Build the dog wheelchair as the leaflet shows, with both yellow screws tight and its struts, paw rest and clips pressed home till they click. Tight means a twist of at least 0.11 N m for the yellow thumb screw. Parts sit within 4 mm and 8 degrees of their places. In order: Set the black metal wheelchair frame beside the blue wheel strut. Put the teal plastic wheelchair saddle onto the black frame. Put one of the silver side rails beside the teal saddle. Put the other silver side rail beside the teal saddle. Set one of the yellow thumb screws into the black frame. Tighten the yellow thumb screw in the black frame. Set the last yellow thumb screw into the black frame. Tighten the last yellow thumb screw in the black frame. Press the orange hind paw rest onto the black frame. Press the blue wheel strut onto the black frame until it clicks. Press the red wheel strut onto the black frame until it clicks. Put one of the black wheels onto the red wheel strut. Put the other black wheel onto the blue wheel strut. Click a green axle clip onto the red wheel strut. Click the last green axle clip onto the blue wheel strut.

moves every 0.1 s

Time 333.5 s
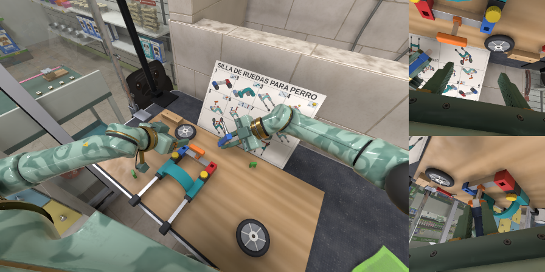C550 R517621343423563508526543413017e587563276 L476613345543565562418499558080e386581283 E522550

hold
hold
hold
L501499500501502502460
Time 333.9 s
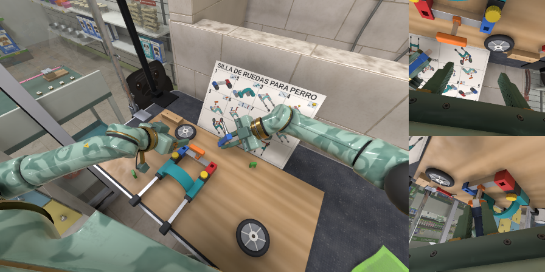C550 R517621343423563508526543413017e586563276 L476613345543565562419498558080e386582281 E522550

L502499499503504504460
L504499499505507506461
L506499498507510509500
L506498498508512510500
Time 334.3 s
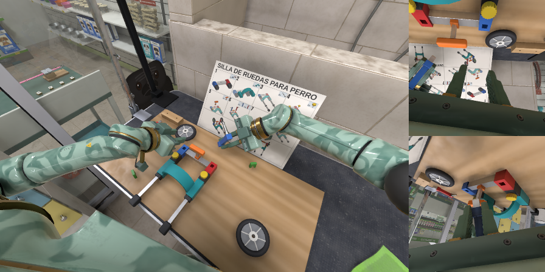C550 R517621343423563508526543413017e587563276 L478613344543565562427485567036e387582283 E522550

L507498498508513511500
L507499498508513511500
L507498499508513511500
L507498499508513510500
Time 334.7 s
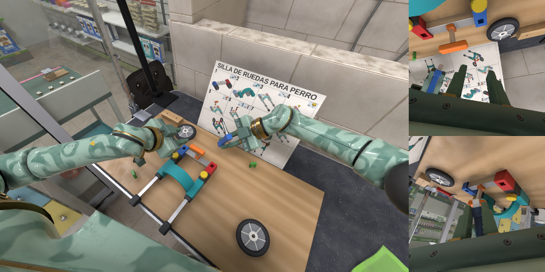C550 R517621343423563508526543413017e587563276 L481612344545565561446465576036e388580287 E522550

L507498498508513510500
L506498498508513511500
L507498498509513511500
L507498498509512510500
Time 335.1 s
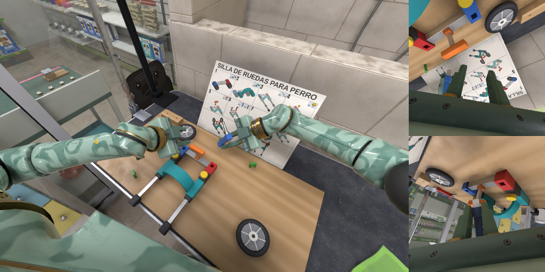C550 R517621343423563508526543413017e587563276 L484612344546565561468448579036e389579290 E522550

L507498498508512510500
L506498498508513511500
L506498498509513511500
L507498498509513510500
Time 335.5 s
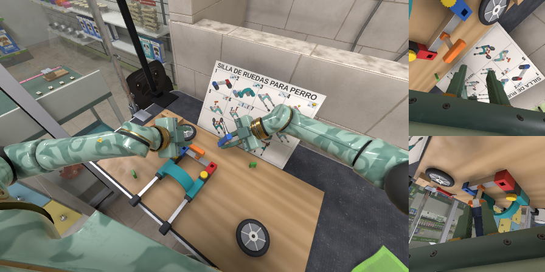C550 R517621343423563508526543413017e587563276 L487611343547565560493435576036e390578293 E522550

L507498497509513510500
L507498497509513510500
L507498498509512510500
L506498498509512510500
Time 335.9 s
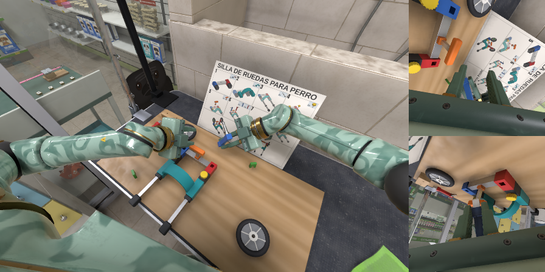C550 R517621343423563508526543413017e587563276 L490611342549564559517427566036e392577296 E522550

L506498498509513510500
L506498497509513510500
L507498497509512510500
L507498497509512510500
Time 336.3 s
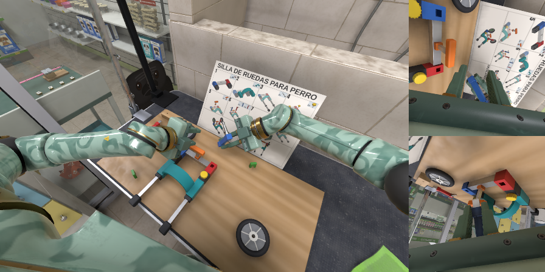C550 R517621343423563508526543413017e587563276 L492610341550564558538423552036e393577298 E522550

L506498498509513510500
L506498498509513510500
L506498497509513510500
L506498497509512510500
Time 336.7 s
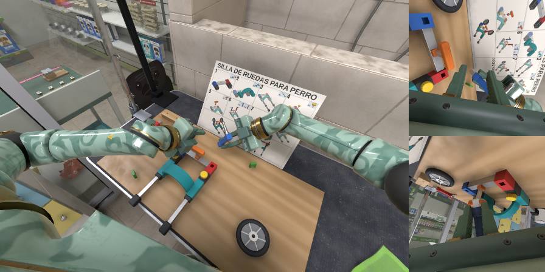C550 R517621343423563508526543413017e587563276 L495610341551564557558425532036e395576301 E522550

L506497498509512510500
L507497498510513510500
L506498497510513510500
L506498497509513509500
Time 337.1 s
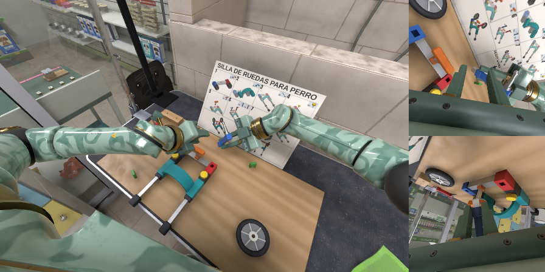C550 R517621343423563508526543413017e586563276 L498609340552564556575434507036e397575303 E522550

L506498497509512509500
L506498497510512510500
L506497497510513510500
L506498497510513509500
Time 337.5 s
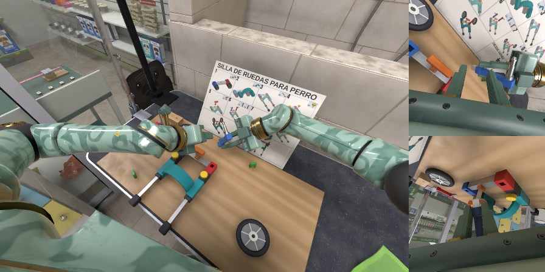C550 R517621343423563508526543413017e586563276 L501608339553564555583446483036e399574306 E522550

L506498497510513509500
L506498497510512509500
L506498497510512509500
L506497497510513510500
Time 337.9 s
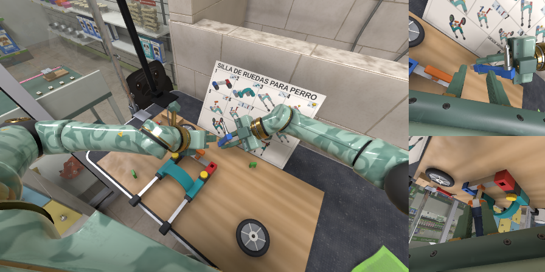C550 R517621343423563508526543413017e586563276 L503607338555564554584463460036e401573308 E522550

L506497497510513510500
L506498497510512509500
L506498496509512509500
L505497497510513509500
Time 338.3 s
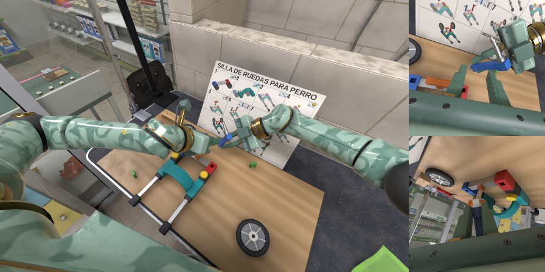C550 R517621343423563508526543413017e586563276 L506606336555564553578482440036e403571311 E522550

L505498497510513509500
L505498497510512509500
L506497496510512509500
L506498496510513509500
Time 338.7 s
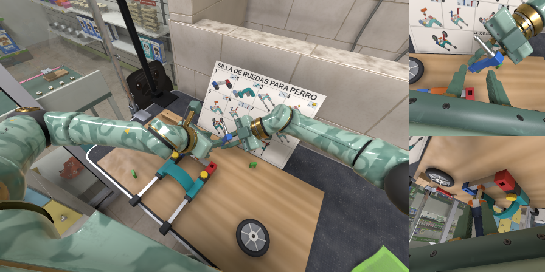C550 R517621343423563508526543413017e586563276 L508606335556564552566502425036e405570313 E522550

L506498497511513509500
L505498497511512509500
L505497497510512509500
L505498496510513509500
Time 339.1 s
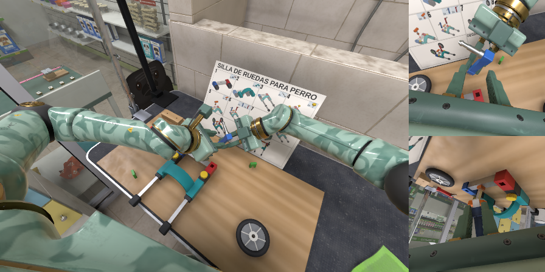C550 R517621343423563508526543413017e586563276 L510605334557564551552521417036e407568315 E522550

L506498496510513509500
L505497496510512508500
L505498497509511507500
L504498498507508506500
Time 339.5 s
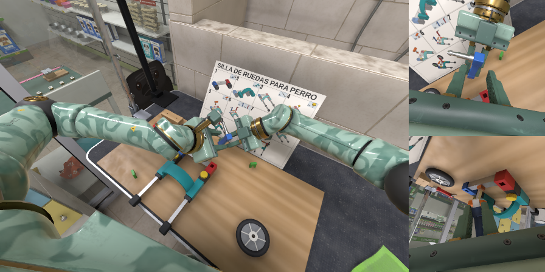C550 R517621343423563508526543413017e587563276 L513604333558564550530540413036e410566317 E522550

L502499498505505504500
hold
hold
L500499500500500500500
hold
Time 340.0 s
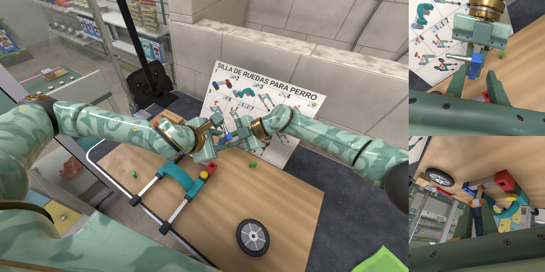C550 R517621343423563508526543413017e587563276 L513604333558564550526543414036e410565318 E522550

L500500500
L500503502499499500500
L500507505
L502511509498498500500
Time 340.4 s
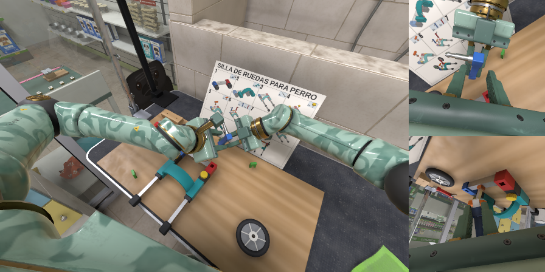C550 R517621343423563508526543413017e587563276 L513606335557565550527542414036e410566318 E522550

L505514511
L508513510
L509511508
L507508505
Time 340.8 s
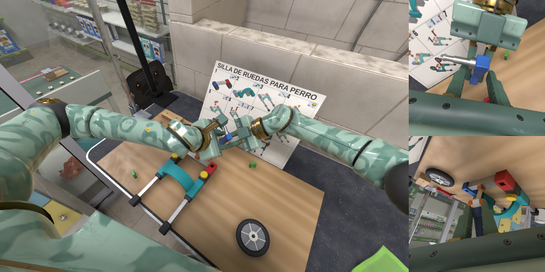C550 R517621343423563508526543413017e586563276 L517612339557565550528541413036e414568318 E522550

L504504503
hold
L500500500
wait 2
L500500499500500500464
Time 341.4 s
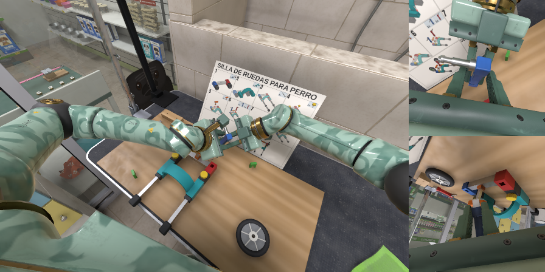C550 R517621343423563508526543413017e586563276 L517613340557565550528541413036e415568319 E522550

hold
hold
hold
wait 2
R500499499500500500517
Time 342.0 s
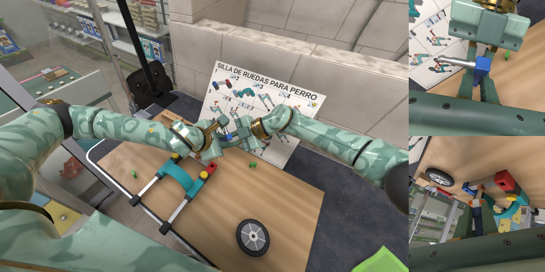C550 R517621343423563508526543413017e586563276 L517613340557565550528541413013e415569319 E522550

hold
R500500500
hold
R501498499
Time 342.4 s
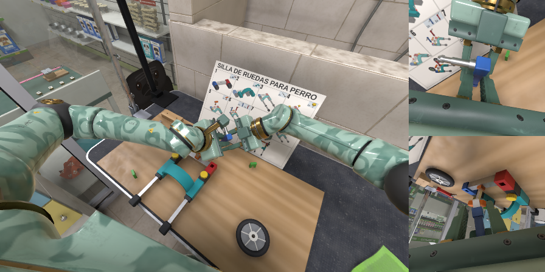C550 R517621343423563508526543413034e586563276 L517613340557565550528541413013e415569319 E522550

R504496499
R509492499
R514488498
R517486497 L498496500500499500500
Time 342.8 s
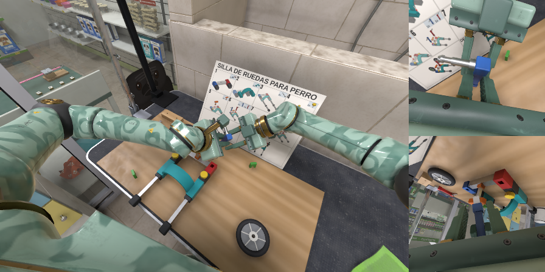C550 R520619343423563508526543413034e590561275 L517613340557565550528541413013e415569319 E522550

R517486497500500500500 L495490501499497499500
R514487498 L490483504497494497500
R510491499 L483479507495491495500
R506494499 L475480510494488493500
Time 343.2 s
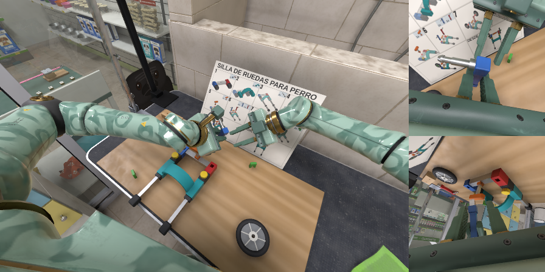C550 R526613342423563508526543413034e595558273 L514608341556565551535538414013e411566318 E522550

L469486512494487492500
L467492512494486492500
L465497513493486492500
L465501514493486493500
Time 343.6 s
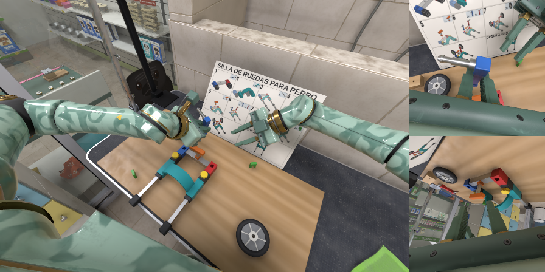C550 R528612342423563508526543413034e596558273 L501602346553564556555524420013e398561312 E522550

L465504514494486493500
L467511513494486492500
L470520511494487493500
L476528509495489494500
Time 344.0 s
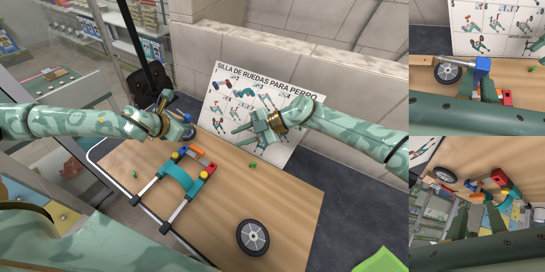C550 R528612342423563508526543413034e596558273 L484607352547564561575508434013e389558305 E522550

L483535506496491495500
L489534503497494497500
L494525501498496498500
L497515500
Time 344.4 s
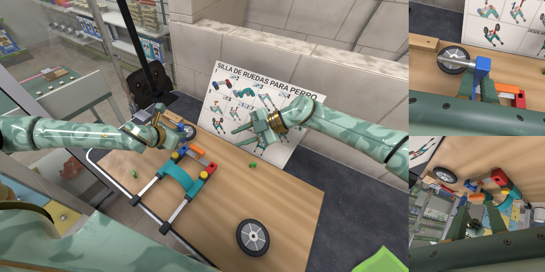C550 R527613342423563508526543413034e596558273 L479621354545564563581500442013e388563302 E522550

hold
hold
hold
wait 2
L500501500
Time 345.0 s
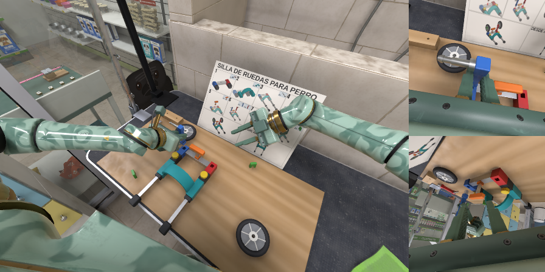C550 R527613342423563508526543413034e596558273 L479623354544564563581500442013e389563302 E522550

L501503500499500500500
L501504499
L500504499
L499505499
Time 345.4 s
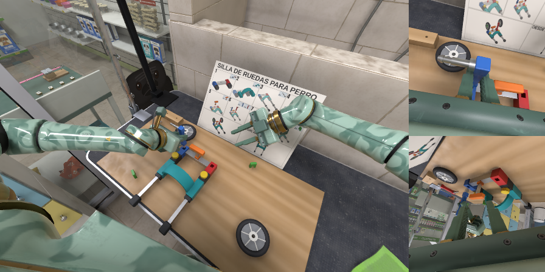C550 R527613342423563508526543413034e596558273 L479624354545564562581500442013e389564302 E522550

L500505499
L500505499
L500505499
L500505499
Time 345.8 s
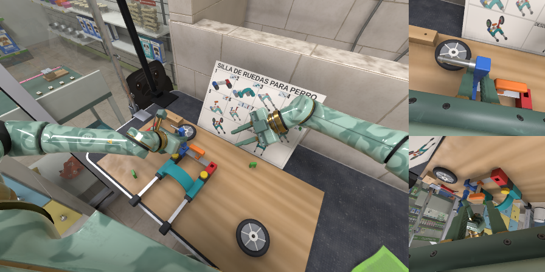C550 R527613342423563508526543413034e596558273 L479627354544564562581500442013e390565302 E522550

L500505499
L500505499
L500505500
L500505500
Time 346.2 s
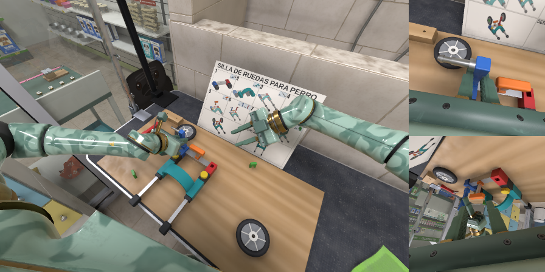C550 R527613342423563508526543413034e596558273 L479629354544564562581500442013e390567302 E522550

L500505499
L500505499
L500505500
L499505500
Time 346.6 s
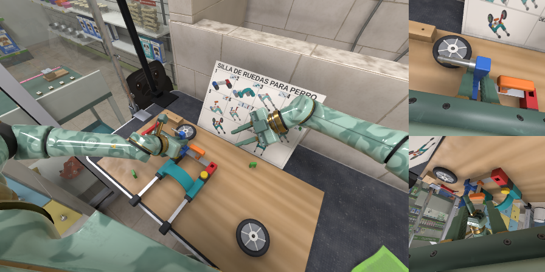C550 R528612342423563508526543413034e596558273 L479631354545564562581500442013e391568302 E522550

L499508500499499500500
L499510500
L500512500
L500500501500500500500
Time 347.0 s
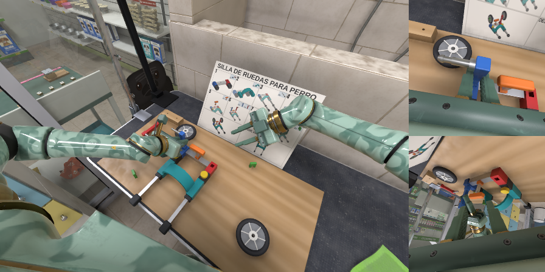C550 R527612342423563508526543414034e596558274 L479631355545563563582500442013e391568302 E522550

L500500500499500501500
hold
hold
hold
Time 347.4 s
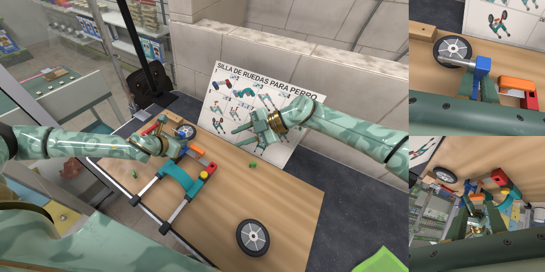C550 R527612342423563508526543413034e596558273 L479631354544564563582500442013e391568302 E522550

hold
L500500500499500500527
L499500499
hold
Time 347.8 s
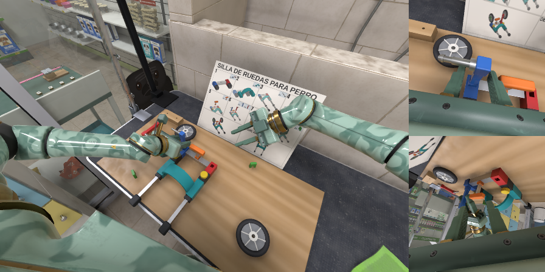C550 R527612342423563508526543413034e596558273 L479631354544564563582500442040e391568301 E522550

hold
hold
L499496498
L496492495
L492485489
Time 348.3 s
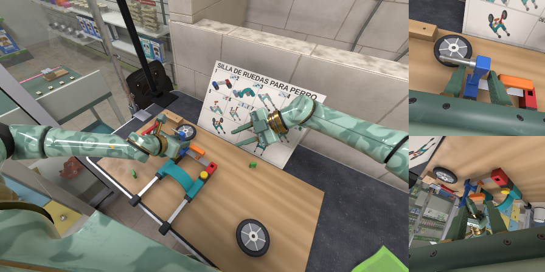C550 R527613342423563508526543413034e596558273 L478630353544564562582500443040e389567301 E522550

L488478484
L481474480
L474474478501501499500
L466478481502501499500
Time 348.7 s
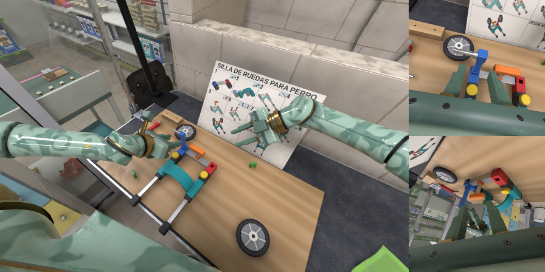C550 R527613342423563508526543413034e596558273 L472621346544564563582500442040e381556295 E522550

L459483485502501499500
L455489493502502498500
L453494503502502498500
L456498516502501498500
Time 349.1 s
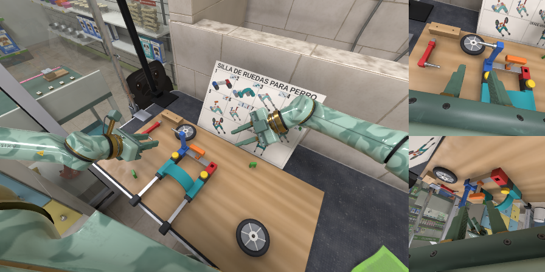C550 R527612342423563508526543413034e596558273 L451614342547560564581500441040e372537283 E522550

L461500529503501498500
L469504539
L475507544502501499500
L484509539502501499500
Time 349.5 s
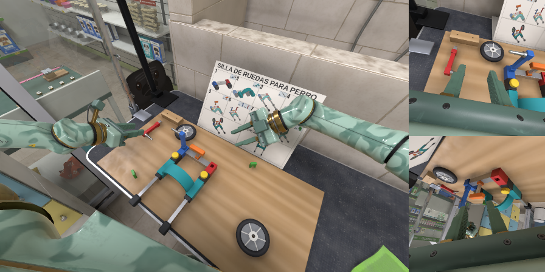C550 R527612342423563508526543413034e596558273 L437615357550557565580499440040e372537282 E522550

L490511530
L494512524501500500500
L495514524502500499500
L495522526
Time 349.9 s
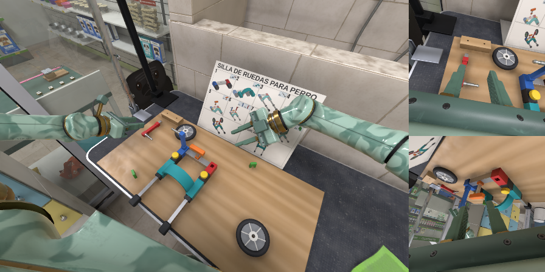C550 R527612342423563508526543413034e596558273 L434620369551555566579500439040e374544288 E522550

L496529526e514522521
L498526520501501499500e515517521
L500518514e512512515
L500510506
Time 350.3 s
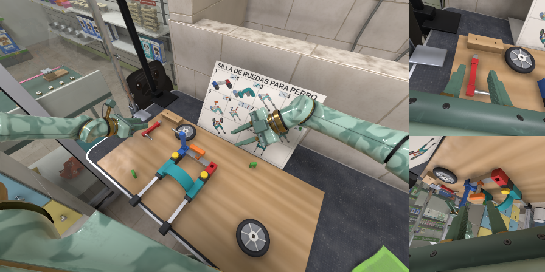C550 R528613342423563508526543413034e596558273 L433631378552554566579500438040e380552295 E522550

hold
hold
hold
L501505502
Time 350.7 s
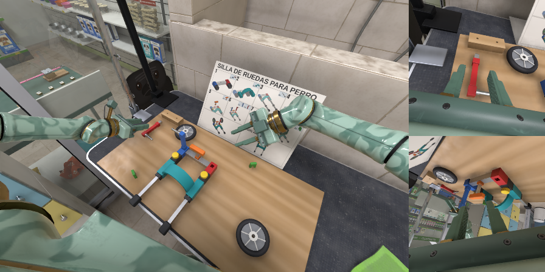C550 R528613342423563508526543413034e596558273 L433632379552554566579500438040e381552296 E522550

L504511504
L507517507500499500500
L508520509
L506519507
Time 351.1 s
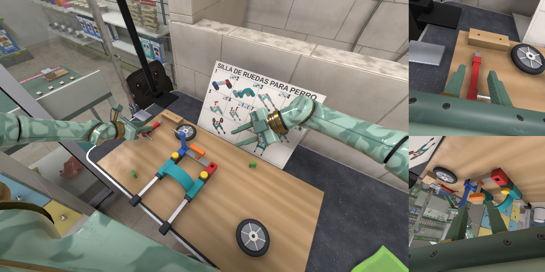C550 R527613342423563508526543413034e596558273 L435639382552554567579500439040e385558300 E522550

L504515506501499499500
L503511504
L502507502
L501503501
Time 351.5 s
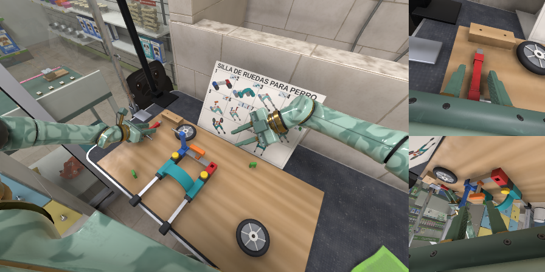C550 R528613342423563508526543413034e596558273 L437644383552553567579499439040e388562302 E522550

hold
hold
L500499500500500501460
hold
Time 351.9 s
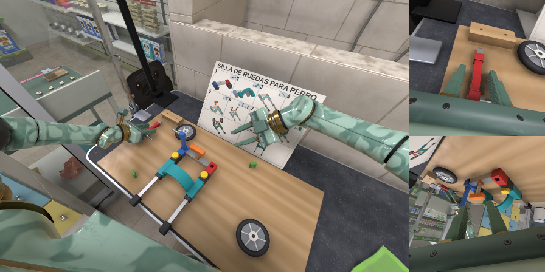C550 R528613342423563508526543413034e596558273 L437645384551553567580500439029e389562302 E522550

L500499499500500500500
hold
hold
L500499500
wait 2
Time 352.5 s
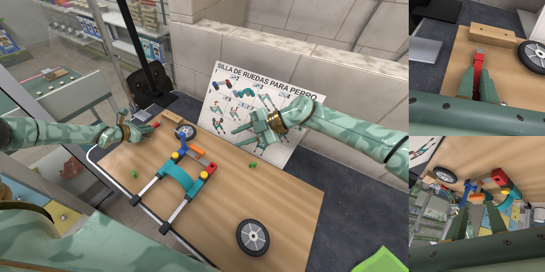C550 R528613342423563508526543413034e596558273 L437645384551553567580500439013e388562302 E522550

R505493498 L500494500
R510485495 L500486499
R518475492 L502474498499500501500
R524468490 L503466497498501502500
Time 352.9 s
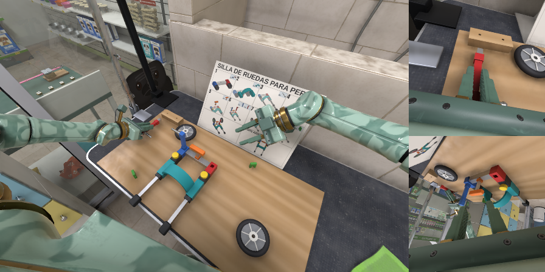C550 R532607340423563508526543413034e601554271 L437639384551554567580500440013e386559300 E522550

R521472492 L503470497498500502500
R514481494 L504479497498500501500
R509485495 L503483497498500501500e491502488
R509485496 L502482498498500501500e492503487
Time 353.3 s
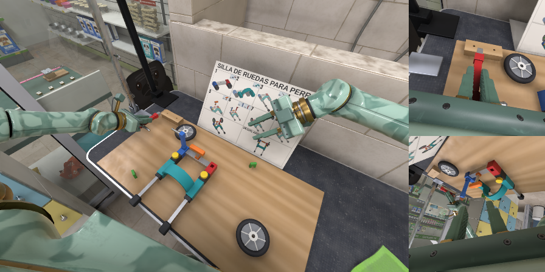C550 R538598337423563509526543414034e607549267 L438629383550557565580499439013e381555296 E522550

R510486495 L501483497498500502500
R512484495 L504479498498500502500
R518476493 L507469496496500503500
R523468491 L510458493494500505500
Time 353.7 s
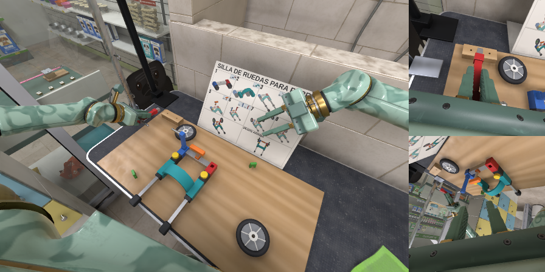C550 R544589335423563508526543413034e611544263 L440619381548562562580499439013e379552293 E522550

R520471491 L515456488491500507500
R513481493 L519462485489500509500
R506491497 L523467483487500510500
R502497500 L526471481485500511500
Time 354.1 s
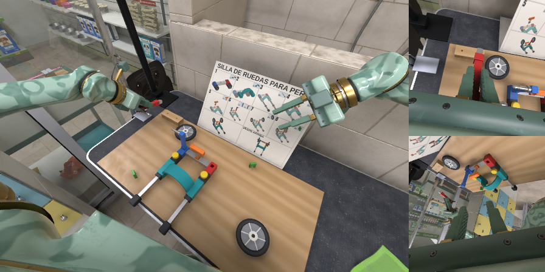C550 R551580332423563509526543414034e615540260 L448602376539576551580500440013e379547295 E522550

L527474480485500512500
L528478480485500512500
L529485478484500511500
L529492478484500511500
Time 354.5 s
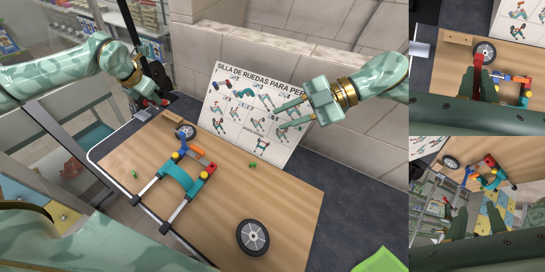C550 R551580332423563508526543414034e615540260 L458594368526590535580500440013e388551306 E522550

L530497478485500512500
L530500477485500512500
L530501476484500512500
L529500476484500511500
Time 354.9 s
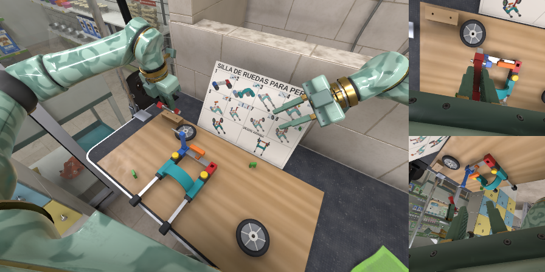C550 R551580332423563508526543414034e615540260 L471593359510599513581500441013e405550319 E522550

L530499476485500511500
L531499476485500511500
L532499475485500512500
L532499475485500511500
